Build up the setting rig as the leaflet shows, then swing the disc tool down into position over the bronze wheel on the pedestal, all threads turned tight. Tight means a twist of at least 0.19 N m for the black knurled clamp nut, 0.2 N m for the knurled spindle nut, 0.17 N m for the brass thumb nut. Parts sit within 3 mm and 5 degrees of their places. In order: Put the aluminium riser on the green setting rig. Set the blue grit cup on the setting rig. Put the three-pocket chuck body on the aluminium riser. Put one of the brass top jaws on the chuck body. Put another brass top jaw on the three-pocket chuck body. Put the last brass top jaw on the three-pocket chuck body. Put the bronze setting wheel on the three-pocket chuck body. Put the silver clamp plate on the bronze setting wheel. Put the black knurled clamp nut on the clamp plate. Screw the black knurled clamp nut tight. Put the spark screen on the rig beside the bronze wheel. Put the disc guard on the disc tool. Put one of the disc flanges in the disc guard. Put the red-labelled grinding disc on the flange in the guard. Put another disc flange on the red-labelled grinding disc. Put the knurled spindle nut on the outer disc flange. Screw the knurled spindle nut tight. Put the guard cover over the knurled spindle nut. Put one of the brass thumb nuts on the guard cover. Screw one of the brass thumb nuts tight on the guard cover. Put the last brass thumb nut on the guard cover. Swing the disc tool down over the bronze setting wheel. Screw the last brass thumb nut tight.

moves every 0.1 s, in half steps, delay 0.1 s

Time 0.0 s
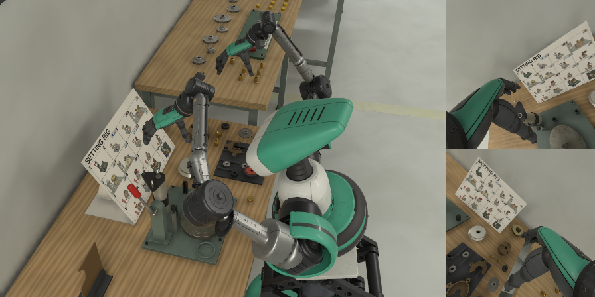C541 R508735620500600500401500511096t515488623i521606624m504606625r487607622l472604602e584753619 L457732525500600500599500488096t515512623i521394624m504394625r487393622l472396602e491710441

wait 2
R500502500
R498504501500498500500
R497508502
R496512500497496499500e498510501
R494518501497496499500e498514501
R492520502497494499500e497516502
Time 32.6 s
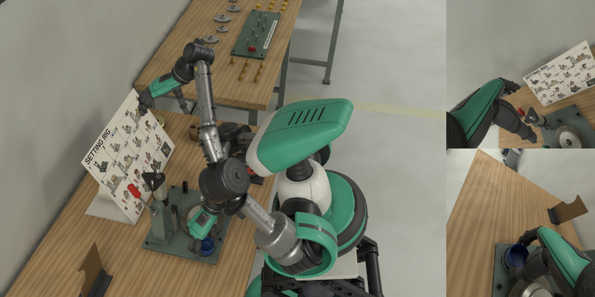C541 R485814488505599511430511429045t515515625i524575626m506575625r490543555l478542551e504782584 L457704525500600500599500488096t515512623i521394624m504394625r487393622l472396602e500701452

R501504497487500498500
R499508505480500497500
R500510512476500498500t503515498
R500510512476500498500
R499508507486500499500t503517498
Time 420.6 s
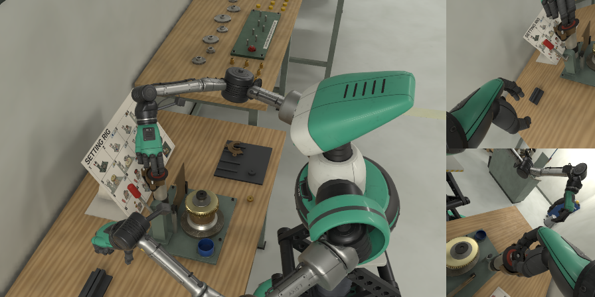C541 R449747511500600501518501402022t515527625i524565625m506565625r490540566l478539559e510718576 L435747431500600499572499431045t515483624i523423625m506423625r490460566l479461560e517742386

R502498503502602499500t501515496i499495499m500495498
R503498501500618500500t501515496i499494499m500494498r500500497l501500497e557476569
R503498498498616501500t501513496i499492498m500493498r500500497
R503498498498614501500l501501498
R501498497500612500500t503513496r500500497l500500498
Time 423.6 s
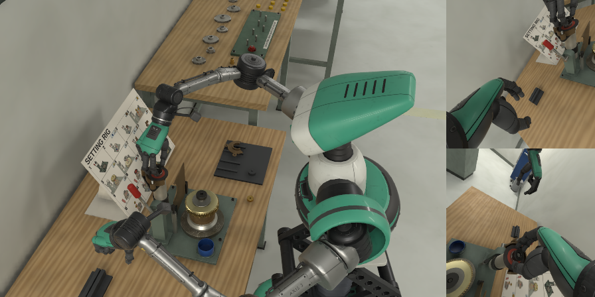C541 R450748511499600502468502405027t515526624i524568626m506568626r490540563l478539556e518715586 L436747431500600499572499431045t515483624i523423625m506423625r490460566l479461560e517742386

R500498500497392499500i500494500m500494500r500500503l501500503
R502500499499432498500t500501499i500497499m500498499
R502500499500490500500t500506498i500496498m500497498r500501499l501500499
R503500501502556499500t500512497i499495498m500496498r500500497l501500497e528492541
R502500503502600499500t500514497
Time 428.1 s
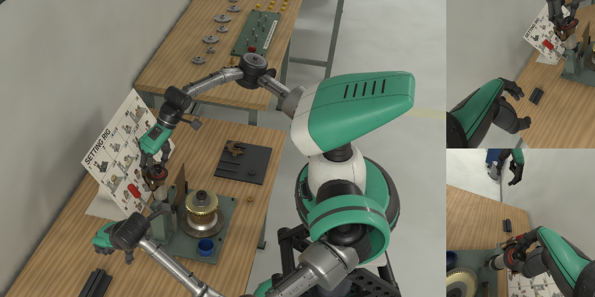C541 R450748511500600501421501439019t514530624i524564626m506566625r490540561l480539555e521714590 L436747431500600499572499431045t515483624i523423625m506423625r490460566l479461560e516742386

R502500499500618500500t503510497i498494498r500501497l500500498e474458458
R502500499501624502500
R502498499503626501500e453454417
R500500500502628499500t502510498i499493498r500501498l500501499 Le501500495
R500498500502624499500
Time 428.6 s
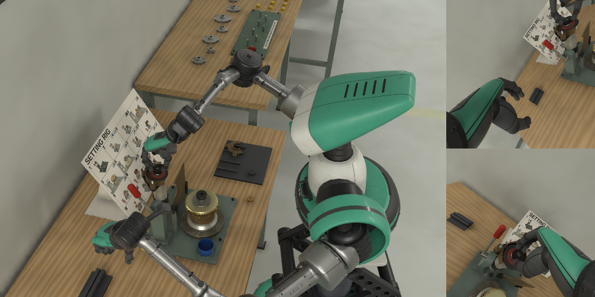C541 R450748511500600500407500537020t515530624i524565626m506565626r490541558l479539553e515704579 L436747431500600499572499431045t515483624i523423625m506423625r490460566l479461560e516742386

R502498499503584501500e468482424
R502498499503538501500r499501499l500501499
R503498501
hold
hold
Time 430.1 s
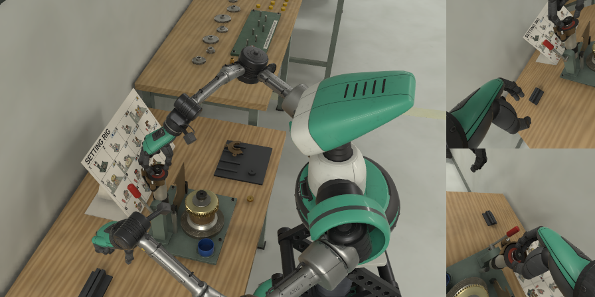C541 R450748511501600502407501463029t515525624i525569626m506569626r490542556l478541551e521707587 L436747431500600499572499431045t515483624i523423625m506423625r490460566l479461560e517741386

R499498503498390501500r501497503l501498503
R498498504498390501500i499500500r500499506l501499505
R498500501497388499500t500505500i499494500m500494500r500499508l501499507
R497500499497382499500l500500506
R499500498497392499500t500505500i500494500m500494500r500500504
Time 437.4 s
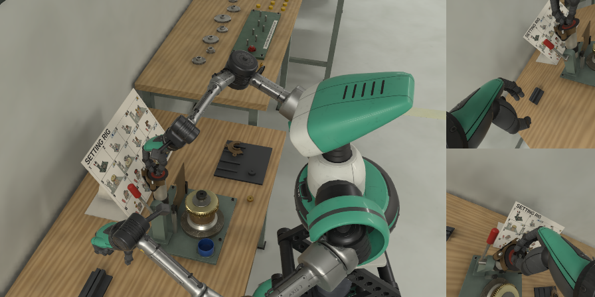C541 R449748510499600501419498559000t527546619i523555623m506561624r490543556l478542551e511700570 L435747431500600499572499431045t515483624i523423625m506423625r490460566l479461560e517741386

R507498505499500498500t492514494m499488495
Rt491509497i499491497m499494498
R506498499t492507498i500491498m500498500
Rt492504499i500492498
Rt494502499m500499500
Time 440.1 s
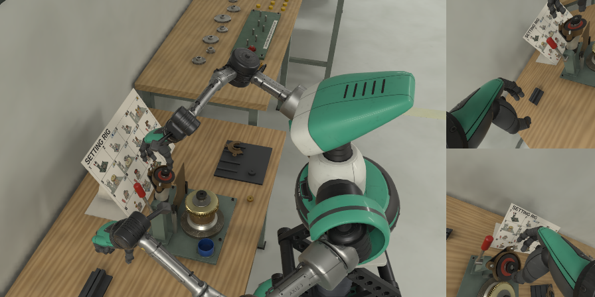C541 R450741511500600501419499559048t509512625i526582626m506569625r490540566l478539560e512698570 L436747432500600499572499431045t515483624i523423625m506423625r490460566l479461560e517741386

Ri499492499
hold
Ri500499500
R499502503
hold
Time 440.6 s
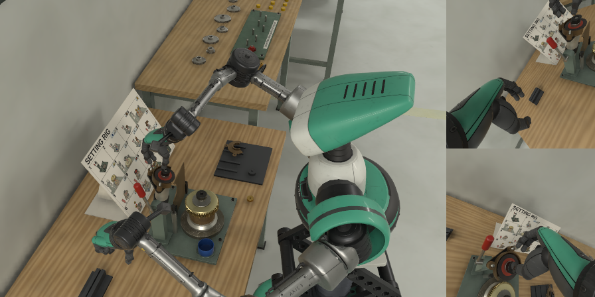C541 R450741511500600501419499559031t515524624i524570625m506569625r490540566l478539560e512698570 L436747431500600499572499431045t515483624i523423625m506423625r490460566l479461560e517741386

R500500500
hold
hold
R500488500500480500500 L502488531500508500500t500499500m500501500
R500478500500458500500 L503478563499516503500
R500478504500444500500e526502545 L504476599499522503500t500495500i500502500m500502500r500500499l500500499
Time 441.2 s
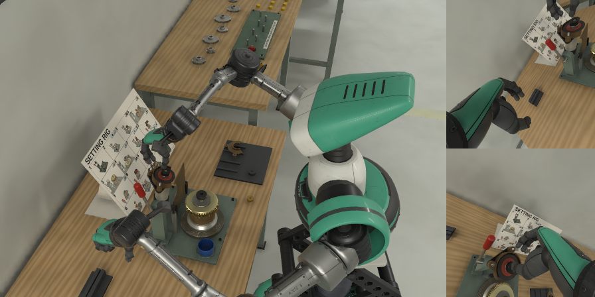C541 R450740511500600501412500548031t515524624i524570625m506569625r490540566l478539560e514698573 L436745437500600499568500427044t515482624i523423625m506424625r490460566l479461560e514740388

R500486504498440501500e527506547 L505484619498522501500t500498500m500502500r500500501l501500500
R501492502498440501500 L507492630498524501500i500500501m500501500r500500501l501500500
R501494502500440500500 L507496630499524503500t500495499i500502500m500503499r500500499l500500499
R500498500500440500500 L506500628501524502500t500501500i501500500m500501500r500499500l499500500
R500498500498438501500 L505502626501522502500t500497500i500503500m500502500r500500499
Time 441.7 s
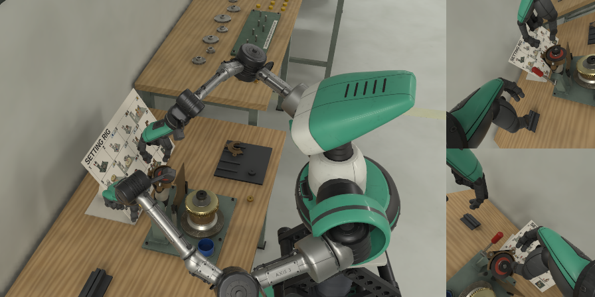C541 R450738511500600501400500502031t515524624i524570625m506569625r490540566l478539560e518701581 L437743465498600498554500416037t515478624i523425625m506426625r490460566l479461559e507738402

R500500500498438501500 L504504617499520503500t500501501r500500501l500500501
R499500503500440500500 L504506608499520503500t500498500r500501500l501500500
R499500503500440500500e509518516 L504508588501518502500t500501500r500500501
R500504500500440500500 L504512567501516502500
R500508500498442501500 L503508537
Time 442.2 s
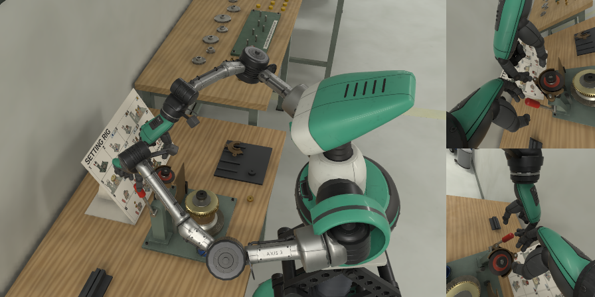C541 R449738511500600501413500451031t515524624i524570625m506569625r490540566l478539560e521707588 L437744492497600498538500408036t515478624i524427626m506428625r490460566l479461559e502735421

R500510496498446501500
R501508493500464500500m501508501 L506496510
R500504496m501508501 Li501498500
Rm501507500
hold
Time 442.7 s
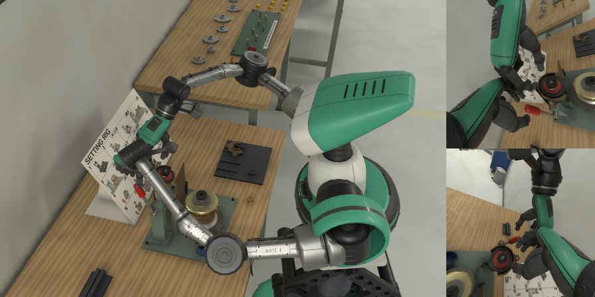C541 R449740511499600500431499427030t515524624i524570625m506569625r490540566l478539560e521711589 L437745495497600499536500407036t515479624i523427626m506428625r490460566l479461559e501734424

hold
R513500499 L504506502498502501500
R525500500503498498500m500503501 L505514501
R533500502 L504518500497502502500
R533500502m500498500e513492511 L501518497
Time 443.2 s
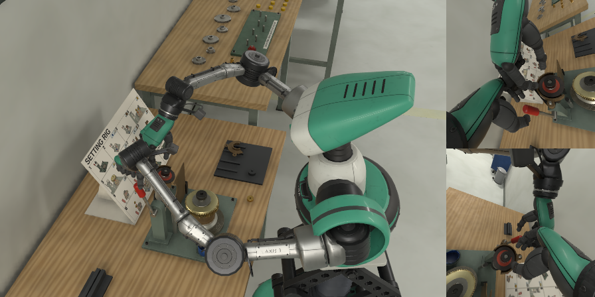C541 R453740512499600501432500427032t515524624i524570625m507574626r490540566l478539560e523712591 L438747495497600499535500406036t515479624i524427626m506428625r490460566l479461559e501736424

R523500501m500497500 L501524497
Rm500497500 L500528500
L499532498
L499532498
L499522498
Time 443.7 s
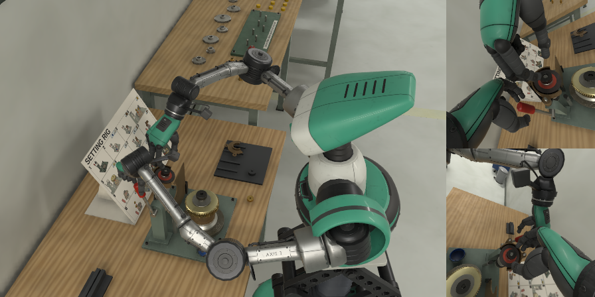C541 R456740512500600501432501427031t515524624i524570625m507570626r490540566l478539560e524711592 L437754495497600498535499406036t515479624i524427626m506428625r490460566l479461559e502739423

hold
hold
hold
Lt500495500i500506500m500505500
Lt500490500i500512500m500511500
Lt500489500i500513500m500511500
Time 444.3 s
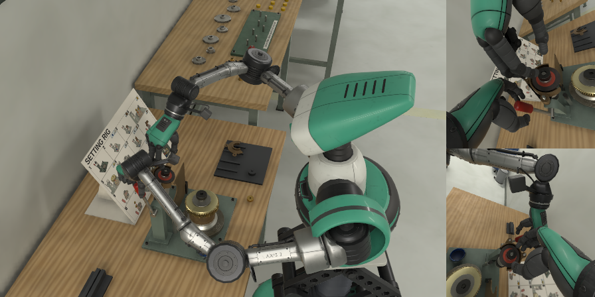C541 R456740512500600501432501427031t515524624i524570625m507570626r490540566l478539560e524711592 L437756495497600498535499406031t515477624i524430626m506430625r490460566l479461559e502740423

Lt500490500i500506500m500510500
Lt500497500i500506500m500499500
Lt500494498i499505498m500504498r500500499
Lt501485495i498509497m499508496r500500497l500500497
Lt502482493i498510496m499511495
Lt502486495i498508497m500508497r500500497l501500497
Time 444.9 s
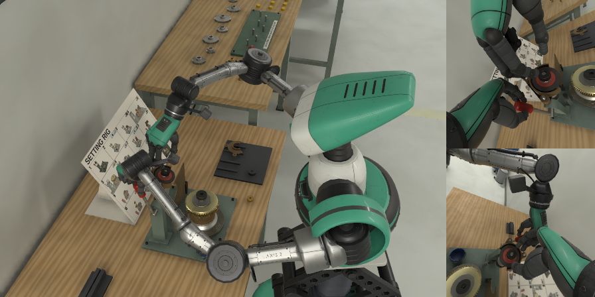C541 R456740512500600501432501427031t515524624i524570625m507570626r490540566l478539560e524711592 L437756495497600498535499406015t515469624i524439626m506438625r490460565l479461558e502740423

Lt502485495i498510497m500509497r500500497l501499498
Lt502484495r500500497l501499498
Lm499510496r500500497l500500498
Lt502483495r500500497l500500498
Li498510497m500510496l500500498
L493500499501500497500t502482494i498511496r500499497l500499498
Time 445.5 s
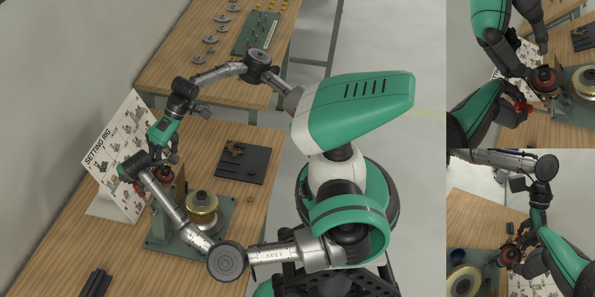C541 R456740512500600501432501427031t515524624i524570625m507570626r490540566l478539560e524711592 L437756495497600498535499406014t515469624i524440626m506438625r490460559l479460554e502740423

R497500499 L485504502501500495500t502481494l500499498
R486502499 L477508504504500491500t502479493m499510496
R473506497499500498500 L471512505504500491500t502477491i498512495m499511495r499499499l500499499
R464508497 L471514505504500491500t502476491
R464508497 L475512505503500494500t501477492r500499499
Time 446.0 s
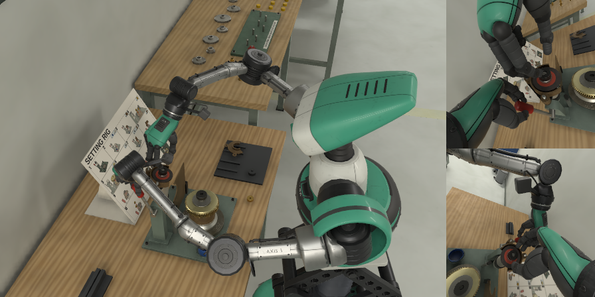C541 R453741511500600501432501427031t515524624i524570625m507570626r490540566l478539560e522711590 L434757496503600500534499406014t516469624i524440626m506439625r490459557l478459551e502737428

R476506498500502500500 L486508503502500496500r500498499
hold
hold
hold
hold
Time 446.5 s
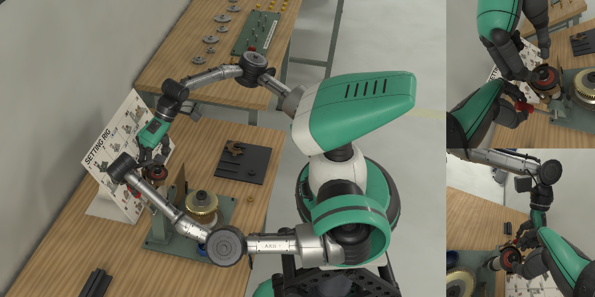C541 R450742511501600501431501427031t515524624i524570625m507570626r490540566l478539560e520711588 L432758496506600501534499406014t516468624i525440625m506439626r490457556l478458551e501736430

hold
hold
R497500502
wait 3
R498516501498498501500
R500532500
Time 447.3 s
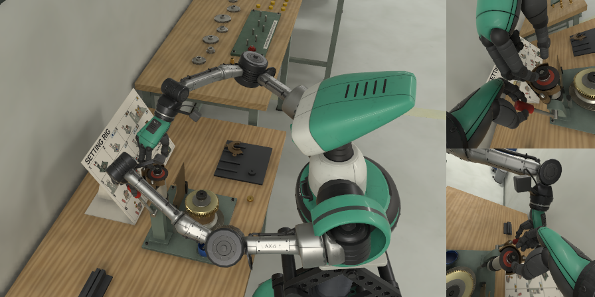C541 R449742511500600501432501427031t515524624i524570625m507570626r490540566l478539560e521712589 L432758496506600501534499406014t516468624i525440625m506439626r490457556l478458551e501736430

R498536501
R498528501
R498516501
hold
R498502501
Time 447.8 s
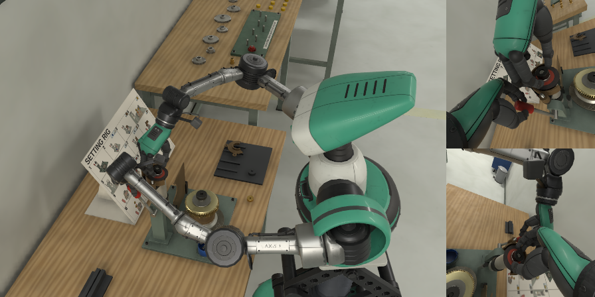C541 R449748511500600500432500427031t515524624i524570625m507570626r490540566l478539560e521714590 L432758496506600501534499406014t516468624i525440625m506439626r490457556l478458551e501736430

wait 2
Rt500505500i500494500m500494500
Rt500510500i500489500m500489500 Lt500478492i497513495m500512493
Rt500509498i499496499m499495498l501501499
Rt502521493i498491497m499490495r500500498l501500497
Rt504534485i497486494m499484491r500500497
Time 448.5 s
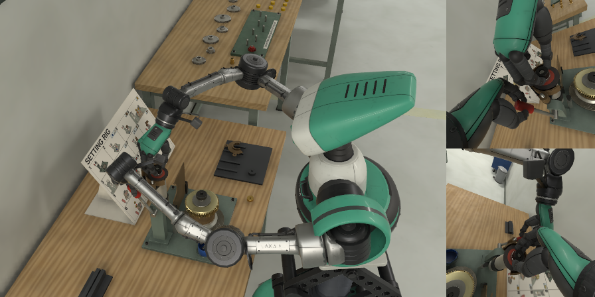C541 R449748511500600500432500427021t515528624i524564625m506565626r490540566l479539559e521714590 L432758496506600501534499406014t516468624i525440625m507439625r490457556l478458551e501736430

Rt504535484i498484494m499483492l501500497
Rt504535484i498483494m499482492r500500497l501500497
Rr500500497
R496498500501510502500l500500498
R497498499501528502500r500500497l500500498
R497500499500542500500e504478500
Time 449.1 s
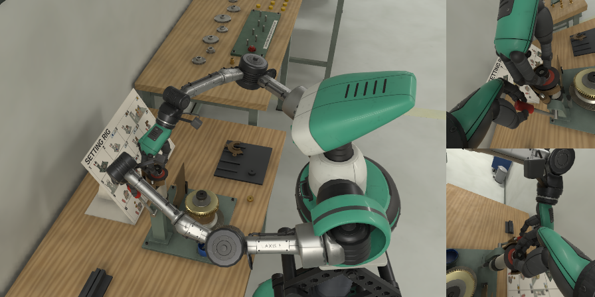C541 R450748511500600501431500428018t515531624i524563625m506565625r491540561l479539555e521714590 L432758496506600501534499406014t516468624i525440625m507439625r490457556l478458551e501736430

R496498500500546500500r499501497l500501498
R496498500500548500500
R496500500500548500500
R495498503500538500500t509535484i497486494r500501499l500501499
R495498503500522500500
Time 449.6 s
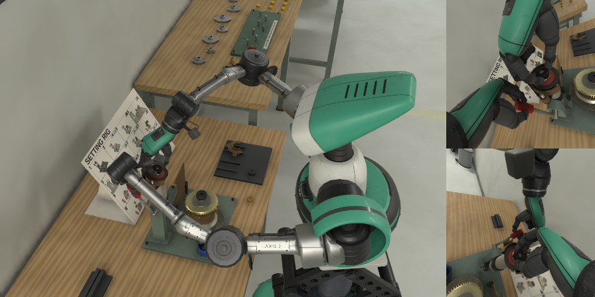C541 R450748510500600500408500462017t510531623i524561624m506565625r490540557l479540552e521710589 L432758496506600501534499406014t516468624i525440625m507438625r490457556l478458551e501736430

Rt512535484i497487495m499480491r500502499l500501499
hold
hold
R496498505500512500500
R496500505500524500500
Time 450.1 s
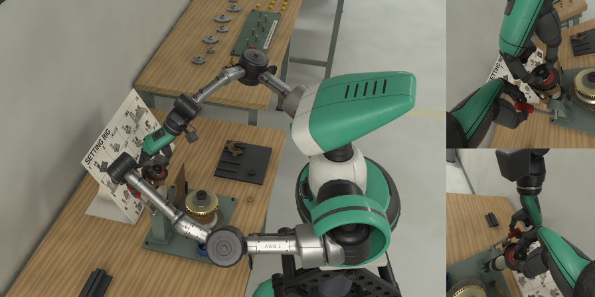C541 R450748510500600500406500467017t511531624i524561624m506565625r490542556l478541551e521709588 L432758496506600501534499406014t516468624i525440625m507438625r490457556l478458551e501736430

R495500503500530500500
R496498505500530500500t512535483r500501499
R496498505500522500500
hold
Rt513535484i497486495
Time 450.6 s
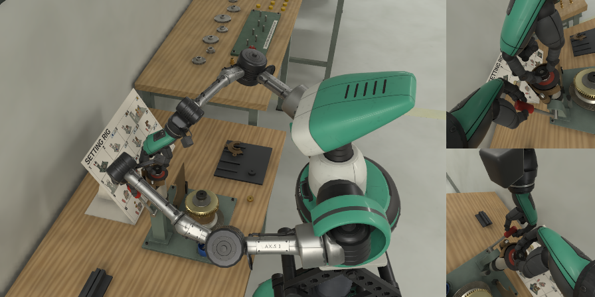C541 R450748510499600500401499486017t511531624i524561624m506566625r490543556l478541551e519708586 L432758496506600501534499406014t516468624i525440625m507438625r490457556l478458551e501736430

hold
hold
Rt506519494i498493497m499489496
Rt499500500i500500499m500499500 Lt499479492m499513493
Rt499499500i500501500m500501500
Rt500499500i500502500m500502500
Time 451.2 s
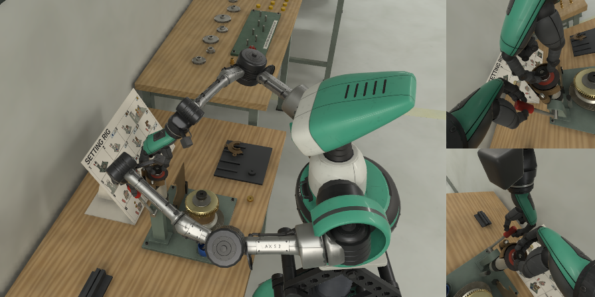C541 R450748510499600500401499487019t512530624i524562624m506566626r490543556l478541551e519708586 L432758496506600501534499406014t516468624i525440625m507438625r490457556l478458551e501736430

Rt500499499i500502500m500502499
Rt500499499i500502500m500503500
R498502501t501495500i500505500m500504500r500498504l500500502
Rt502496500i500506500m500502500r500499503l500499503
R498496501t502497501i500504501r500498507l501498506
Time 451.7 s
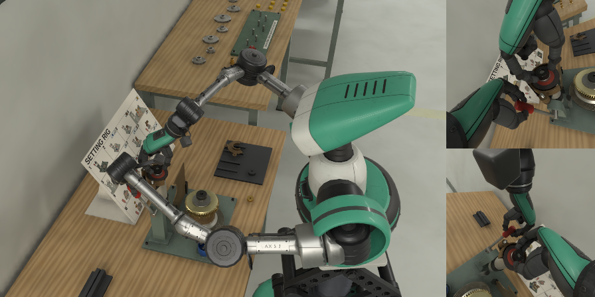C541 R449748511499600500401499488029t512525624i524567625m506570625r490542557l478541552e519708586 L432758496506600501534499406014t516468624i524440625m506439625r490457556l478458551e501736430

R500484500i500501501m500499500r500500504
R505464504t501500500r500499503l500500503
R514446513t501501500r500500502l500500502e517476509
R515450519l500500502
R509472511r500500502
